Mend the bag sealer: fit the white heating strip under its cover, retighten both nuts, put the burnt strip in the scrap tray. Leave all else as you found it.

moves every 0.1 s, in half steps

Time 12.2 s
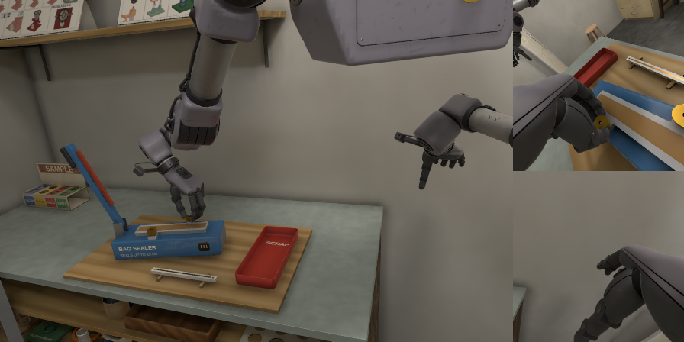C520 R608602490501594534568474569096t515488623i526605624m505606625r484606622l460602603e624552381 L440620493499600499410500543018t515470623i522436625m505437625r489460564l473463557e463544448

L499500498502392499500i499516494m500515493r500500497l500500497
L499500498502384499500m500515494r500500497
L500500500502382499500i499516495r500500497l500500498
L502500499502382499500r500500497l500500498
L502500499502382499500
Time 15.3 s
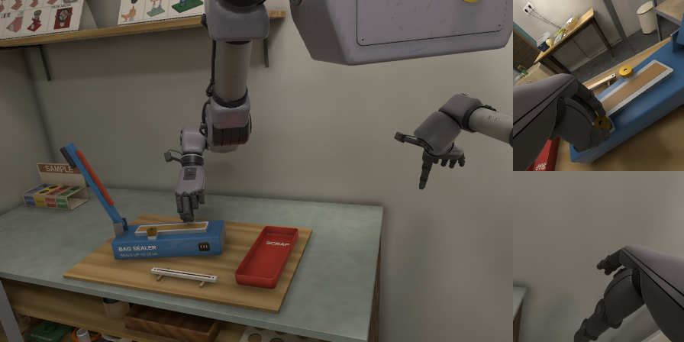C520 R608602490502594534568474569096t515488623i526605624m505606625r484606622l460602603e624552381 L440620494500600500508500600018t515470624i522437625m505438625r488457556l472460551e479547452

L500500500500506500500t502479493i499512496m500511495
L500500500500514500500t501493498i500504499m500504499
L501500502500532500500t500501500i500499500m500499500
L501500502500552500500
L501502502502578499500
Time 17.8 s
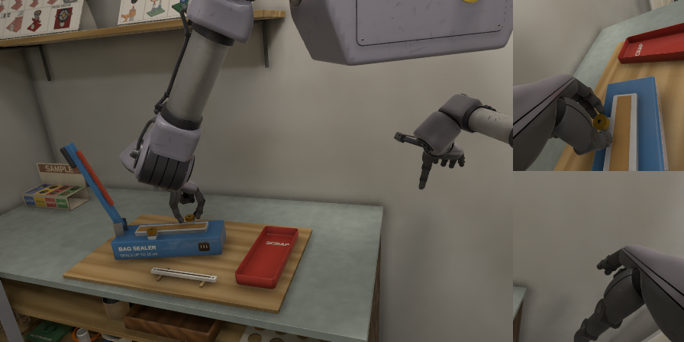C520 R608602490502594534568474569096t515488623i526605624m505606625r484606622l460602603e623552381 L440620493499600501410499457032t515477624i523430625m505429625r489459566l473462559e453553413

L501498502498614497500
L501498502497610500500
L503498500497612500500
L501496502497612500500
L502496503496610498500
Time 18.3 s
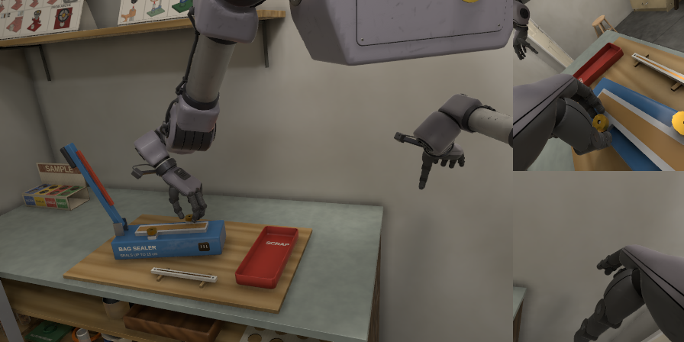C520 R608602491502594534568474569096t515488623i526605624m505606625r484606622l460602603e623552381 L440620493500600502414499551032t515477624i523430625m505430625r489459566l473462559e461546444

L504496502496590501500
L503496500496566501500
L503498498496538501500
hold
L499500498
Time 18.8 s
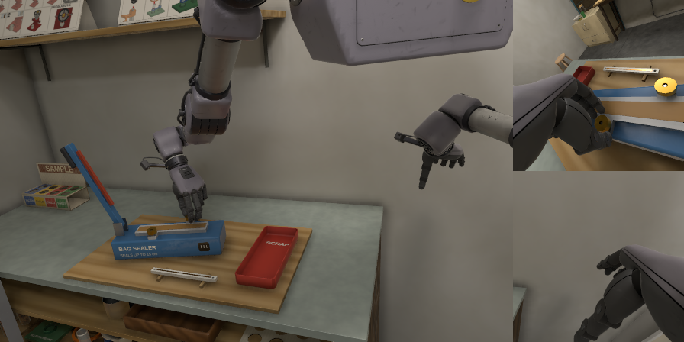C520 R608602491502594534568474569096t515488623i526605624m505606625r484606622l460602603e623552381 L440619493500600500441500581032t515477624i523430625m505430625r489459566l473462559e468541455

hold
hold
Lt500499500i500502500m500502500
L500500500500498500500t500496500i500505500m500505500
L500500500500496500500m500505500
L500500500501494502500t500496500i500505500m500506500
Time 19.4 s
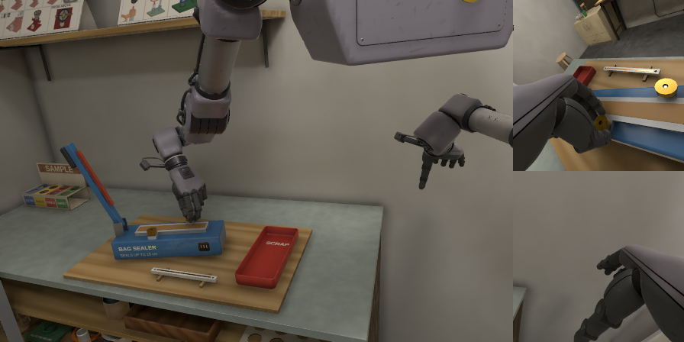C520 R608602491501594534568474569096t515488623i526605624m505606625r484606622l460602603e623552381 L440620493500600499439500579024t515473624i522434625m505434626r489459566l473462559e468541455

L500500500500492500500t500496500i500505500m500506500
L500500500500486500500i500501500m500501500
L498500501500476500500t500495499i500503499m500502499
L500500500502464499500t501487496i499508497m500507496r500500498l500500498
L500500500502446499500t502479493i499512496m500512494r500500497
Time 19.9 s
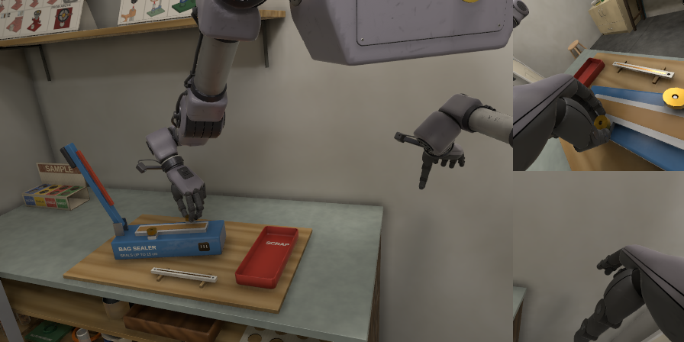C520 R608602490501594534568474569096t515488623i526605624m505606625r484606622l460602603e624552381 L440620493500600500424500565020t515471624i522436625m505436625r489459565l473462558e466542453

L500500500500428500500t503478492i499512496m500512495l500500497
L500500500500406500500t503478492i499513496m500512495r500500497
L500500500500392500500r500500497l500500498
L500500500502384499500l500500498
L500500500502384499500r500499497l500500498
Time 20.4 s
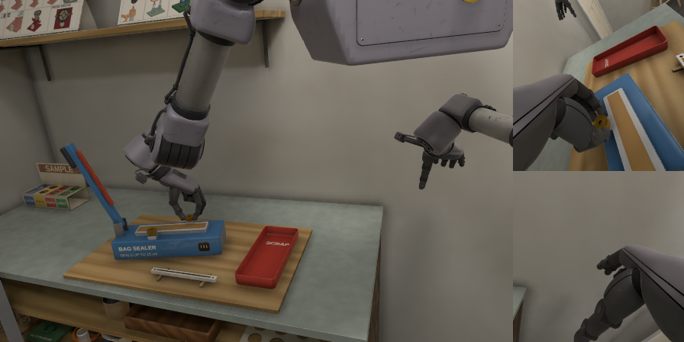C520 R608602490501594534568474569096t515488623i526605624m505606625r484606622l460602603e624552381 L440620493500600499402499483019t516470624i522436625m505437625r489459560l473462555e456550430

L502500499503384500500
L502500499503384500500r500499497l500499498
L502500499503380500500
L500500500503384500500
L500500500503382500500m500511496r500499499l500499498
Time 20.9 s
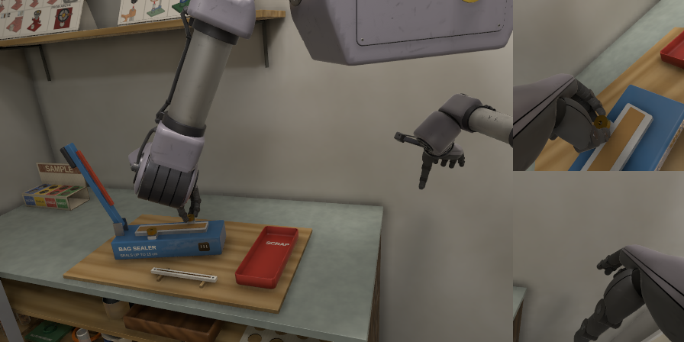C520 R608602490501594534568474569096t515488623i526605624m505606625r484606622l460602603e624552381 L441620493500600499463499407019t515470624i522437625m505437625r488458557l473461552e457556400

L500500500501384502500
L501500502501382502500
L501500502500382503500
L501500502500382503500
L501500502500382503500
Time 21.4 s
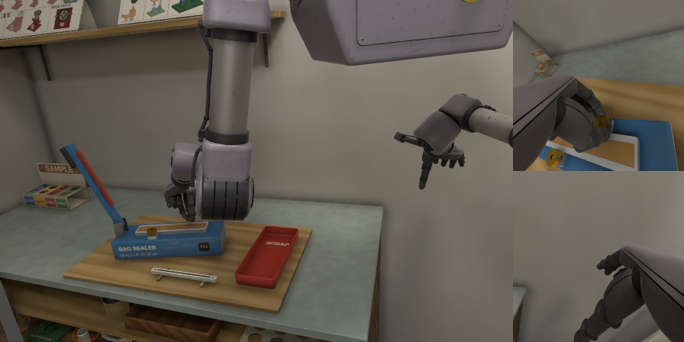C520 R608602490502594534568474569096t515488623i526605624m505606625r484606622l460602603e623552381 L441619493502600500560499420019t515470624i522436625m505437625r488457556l472460551e480563396

L501500502498384504500
L501500502498382504500
L501500502498382504500
L500500503498382501500
L500498503497384500500
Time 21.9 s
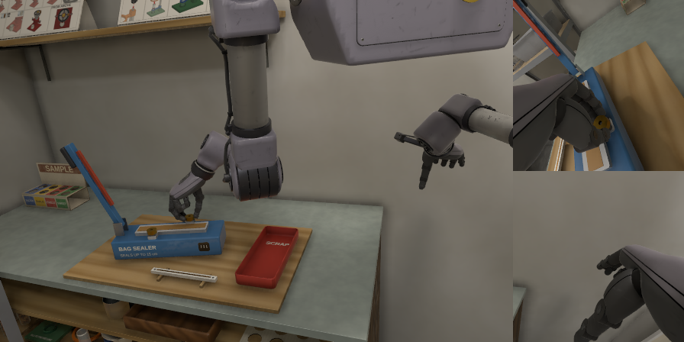C520 R608602490502594534568474569096t515488623i526605624m505606625r484606622l460602603e623552381 L441620494501600502599499510019t515471624i522437625m505437625r488457556l472460551e493564416

L500498503496382501500
L500498503496382501500
L500498500497384500500
L500498500497382500500
L498498501497386500500
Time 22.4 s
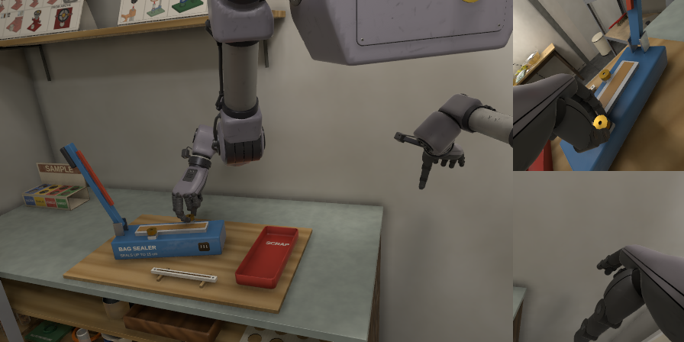C520 R608602490501594534568474569096t515488623i526605624m505606625r484606622l460602603e623552381 L440619494500600501542499591019t515470624i522437625m505437625r488457556l472460551e486554442

L500498500497406500500
L500498500499434498500
L500498500499464498500
L500498500499486498500
hold
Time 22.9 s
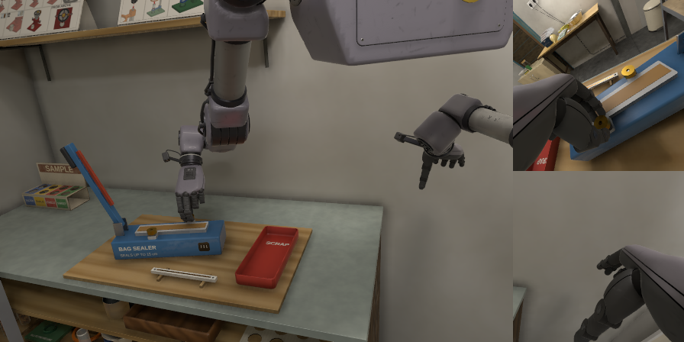C520 R608602490501594534568474569096t515488623i526605624m505606625r484606622l460602603e624552381 L440619493500600500502500600019t515471624i522437625m505437625r488457556l472460551e479547452

hold
L501498502500506500500t502483495i499509497m500509496
L501498502500514500500t501494499i500503499m500503499
L501500502500532500500t500501500i500499500m500499500
L500500503500552500500
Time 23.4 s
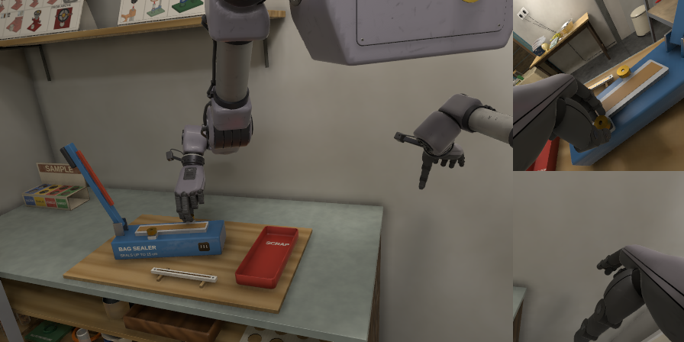C520 R608602490501594534568474569096t515488623i526605624m505606625r484606622l460602603e623552381 L440619494500600500518500598022t516472624i522435625m505435626r488457556l472460551e480548451

L501500502500578500500t499501500m500499500
L501500502500600500500i500499500
L502500499501612502500t500503500i500498500m500498500
L502502499501614502500t500505500i500495500m500494499r500501503l500501502
L502502499500612500500t500504500m500494499r500502506l500501504
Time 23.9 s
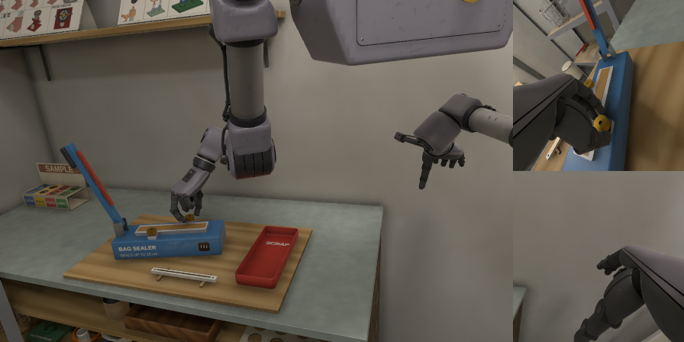C520 R608602490502594534568474569096t515488623i526605624m505606625r484606622l460602603e623552381 L441619494500600500588500548030t515476624i522431626m505431625r488458558l473461552e491559433

L502502499500612500500i500498500m500497500r500502507l500501505
L502500499503614500500r500501505l500501505
L500500497503612500500m500501500r500501504l500501504
L499500498502614499500l500501503
L499502498502612499500
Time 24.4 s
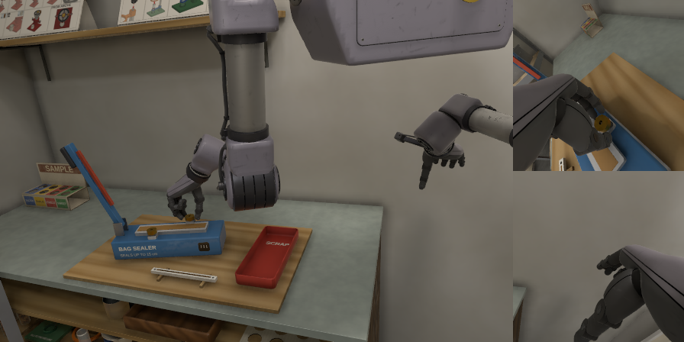C520 R608602490501594534568474569096t515488623i526605624m505606625r484606622l460602603e624552381 L441619494500600499588499453032t515477624i523430626m505429625r489460565l473463559e491565407

L500502500502612499500l500500501
L500500497502614499500
L500500500502614499500
L499500498503614498500
L499500498502614496500
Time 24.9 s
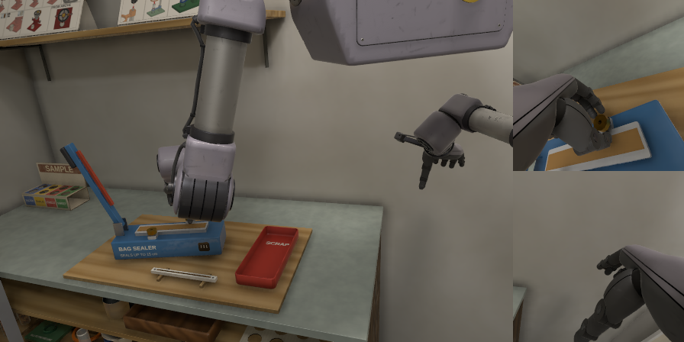C520 R608602490501594534568474569096t515488623i526605624m505606625r484606622l460602603e624552381 L441620493499600500508500400032t515477624i523430626m505429625r489460566l473462559e472561394

L497498500499612496500
L498498501499612496500
L498498501499614496500
L498498501499612496500
L500498503499614496500
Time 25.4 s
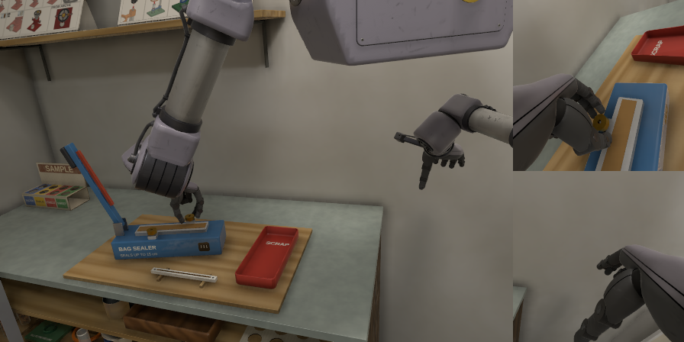C520 R608602490501594534568474569096t515488623i526605624m505606625r484606622l460602603e624552381 L440620493498600500421499439032t515477624i523430626m505429625r489460566l473462559e454554407

L500496503499612496500
L501498502498614497500
L501498502499614498500
L501498502497612500500
L501496502497612500500
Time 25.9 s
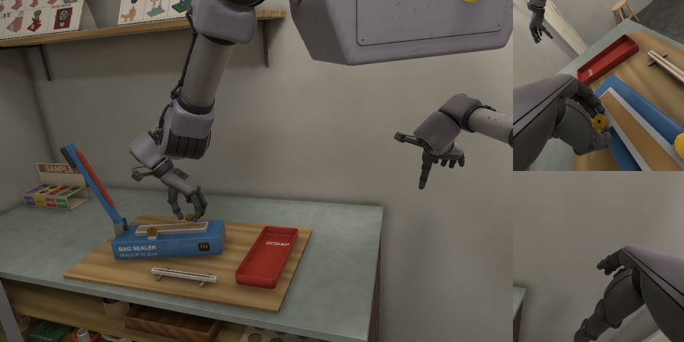C520 R608602490502594534568474569096t515488623i526605624m505606625r484606622l460602603e623552381 L440620493499600501405499532032t515477624i523430626m505429625r489460566l473462559e459548438

L502496503497610500500
L504496502496592501500
L503498498496564501500
L500498497496536501500
L500498500
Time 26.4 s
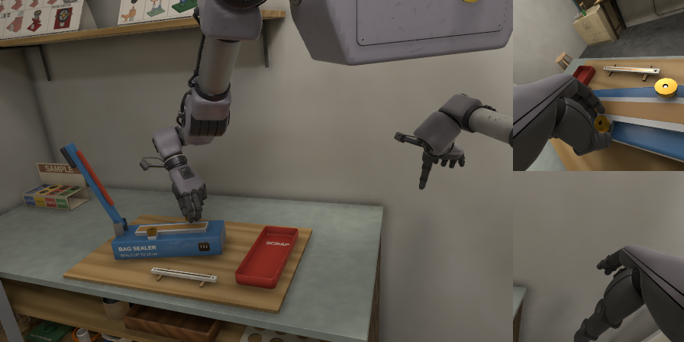C520 R608602490502594534568474569096t515488623i526605624m505606625r484606622l460602603e623552381 L440619493500600500440500580032t515477624i523430626m505429625r489460566l473462559e468542454

hold
hold
L502500499500498500500t500499500i500502500m500501500
Lt500496500i499506500m500505500
L500500500500496500500
L498500501500494500500t500496500i499506500m500505500
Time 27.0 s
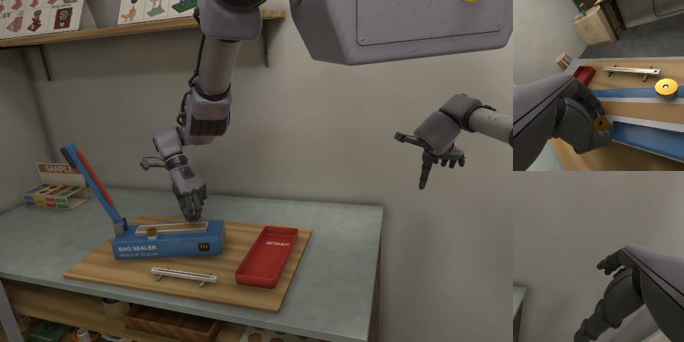C520 R608602490501594534568474569096t515488623i526605624m505606625r484606622l460602603e623552381 L440619493500600500439500580025t515474624i522435626m505433625r489460566l473462559e468542454

L498500501500490500500t500497500i499506499m500505500
L500500500500486500500t500497500i500501499m500505500
L500500500500476500500i500504499m500501499
L500500500500464500500t501489497i499508498m500505497r500499498l500500498
L500500500500446500500t502484495i499511497m500507496r500500497
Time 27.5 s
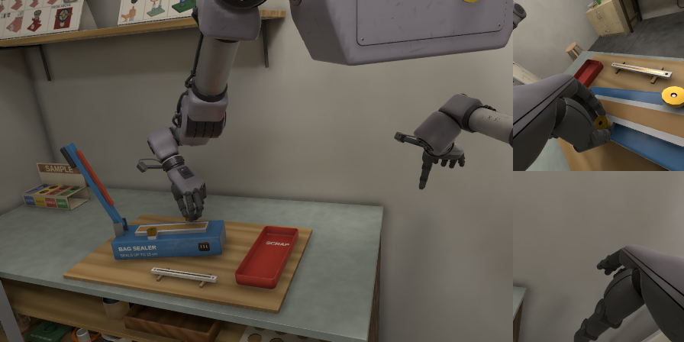C520 R608602490501594534568474569096t515488623i526605624m505606625r484606622l460602603e624552381 L440619493500600500426500567020t514472624i522437626m505436625r489460565l473462559e466542452

L500500500502430499500r500500497l500500497
L500500500502408499500t502484495i499511497m500508497r500500497
L500500500502392499500t503482494i499513496m500509497r500500497l500500498
L500500500500386500500t503480494i499514496m500510497r500500497l500500498
L500500500502382499500t503478493i499515495m500511496r500499497l500500498
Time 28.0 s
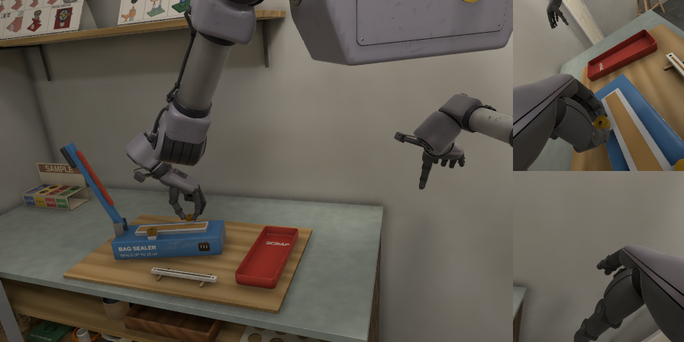C520 R608602490501594534568474569096t515488623i526605624m505606625r484606622l460602603e624552381 L441619493499600499400499493019t515471624i522437626m505437625r489460560l473462555e456550430

L500500500503382500500r500499497l500499498
L499500498503384500500m500510496l500499498
L500500500503384500500r500499498l500499498
L500500500503380500500
L500500500501382502500
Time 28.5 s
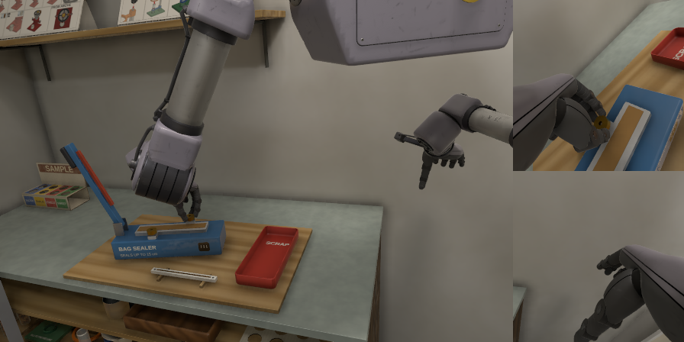C520 R608602490501594534568474569096t515488623i526605624m505606625r484606622l460602603e624552381 L441619493500600499455499411018t514471624i522437626m505437625r488458556l473461552e457556400

L500500500501384502500r500499499l500499499
L500500500501382502500
L500500500500384503500
L500500500500382503500
L500500500498382504500
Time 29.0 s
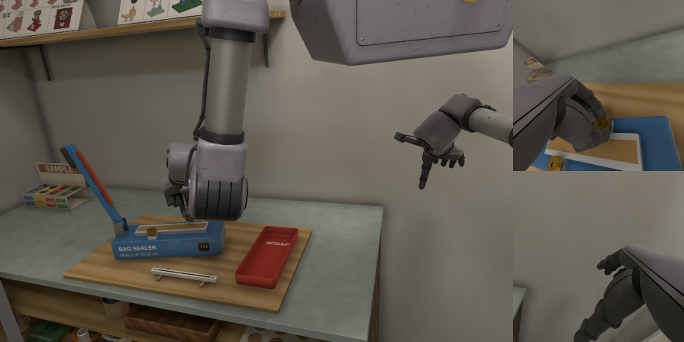C520 R608602491502594534568474569096t515488623i526605624m505606625r484606622l460602603e623552381 L441619494502600500553499415018t514471624i522437626m505437625r488457555l472460551e480563396

L500500500498382504500
L500500500498384504500
L500500500498382504500
L500500500497382502500t504477492l500499500
L500500500497382502500
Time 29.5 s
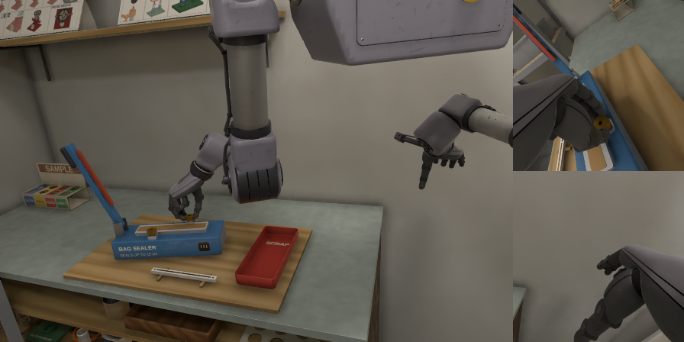C520 R608602491502594534568474569096t515488623i526605624m505606625r484606622l460602603e623552381 L441619494501600501600499502018t514471624i522438626m505437625r488457555l472460551e493564416

L500500500497382500500
L500500500497384500500
L500498500497382500500
L500498500497382500500
L500498500496388498500
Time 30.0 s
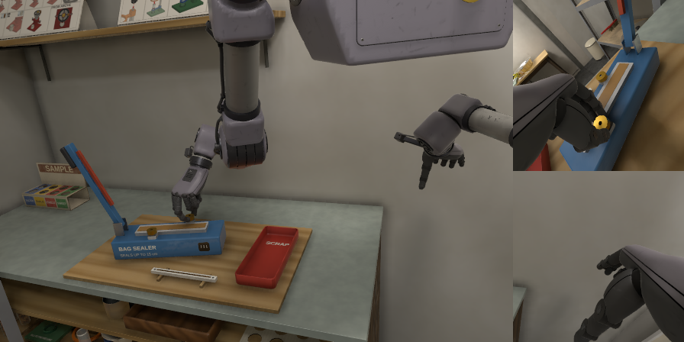C520 R608602490501594534568474569096t515488623i526605624m505606625r484606622l460602603e623552381 L440619494500600502550499587018t514471624i522438626m505437625r488457555l472459551e486554442

L500498500496408498500
L501498502497434500500
L501498502499464498500
hold
hold
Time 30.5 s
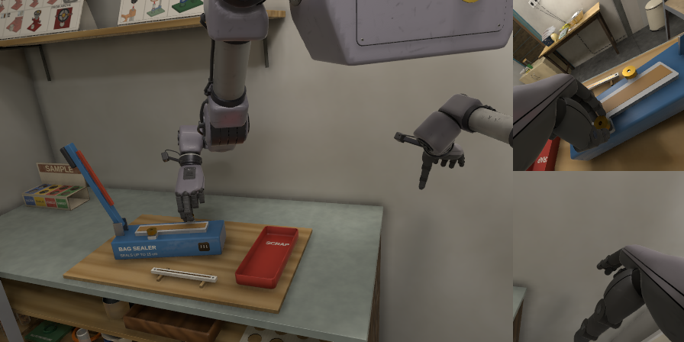C520 R608602490501594534568474569096t515488623i526605624m505606625r484606622l460602603e624552381 L440619493500600500501500600018t514471624i522437626m505437625r488457555l472459551e478547452

hold
L501500502500506500500t504483495i499510497m500508497
L501500502500514500500t501494499i500504499m500503499
L501500502500532500500t499500500i500499500m500499500
L501500502500552500500t499501500
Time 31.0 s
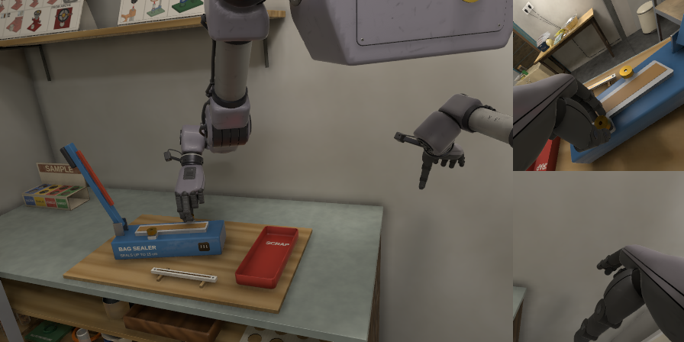C520 R608602490501594534568474569096t515488623i526605624m505606625r484606622l460602603e623552381 L440619494500600500512500599021t515472624i522436626m505436625r488457555l472459551e480548451

L501500502500580500500
L501500502501598502500t500501500i500500499m500500499
L502500499501610502500t500503500i500498500m500498500
L503500500501612502500t500506500i501494500m500494500r500501503l500501502
L503502500500616500500t500505500m500494500r500501505l501502505
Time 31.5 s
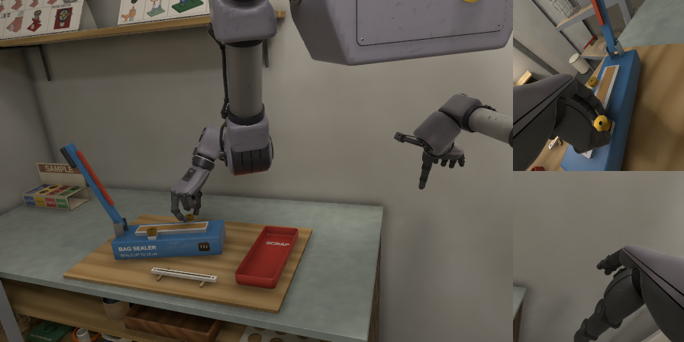C520 R608602491502594534568474569096t515488623i526605624m505606625r484606622l460602603e623552381 L441619494500600500582500557028t514475624i522432626m505432625r488458556l472460552e491559433

L502502499500612500500t500502500i500497499m500497500r500501506l501502506
L500502497500612500500r500501506l500502505
L500500497501612502500r500501505l500501503
L500502497503612500500r500501504l500500502
L499502498502614499500l500500501
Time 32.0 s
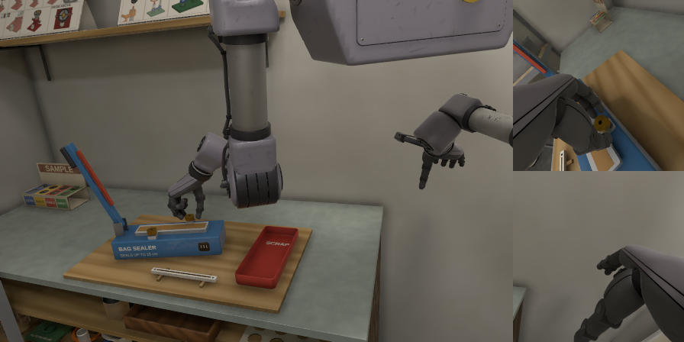C520 R608602490501594534568474569096t515488623i526605624m505606625r484606622l460602603e624552381 L441619494500600499592500462033t514477624i523429625m505429625r489460565l473462559e492565407

L499500498502612499500
L499500498502614499500
L499502498500612497500i500501500
L499500498500614497500
L497498500500614497500
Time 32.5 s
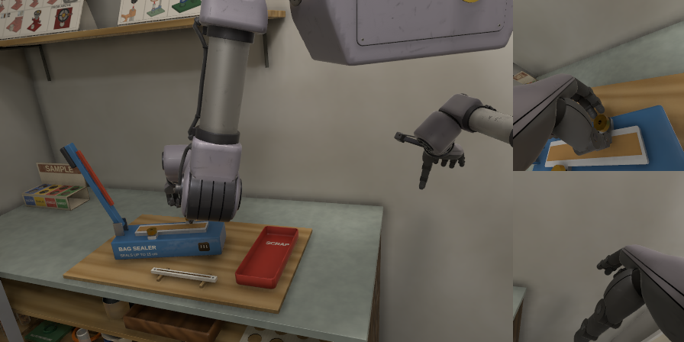C520 R608602490501594534568474569096t515488623i526605624m505606625r484606622l460602603e624552381 L441619493499600499519499402033t514477624i523430625m505429625r489460566l473462559e472561394

L499500498500614497500
L498500501499614496500
L498498501499614496500
L498498501499612496500
L498498501499614496500
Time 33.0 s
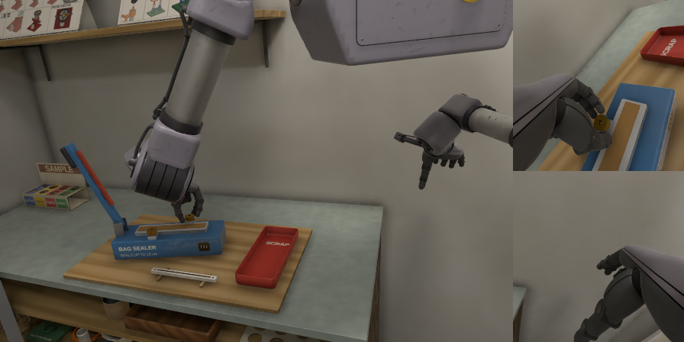C520 R608602490501594534568474569096t515488623i526605624m505606625r484606622l460602603e624552381 L441620493498600500428498430033t514477624i523430625m505429625r489460566l473462559e454554406

L498496501498614497500
L500496503498614497500
L501498502496614498500
L501498502496612498500
L503498500496612498500
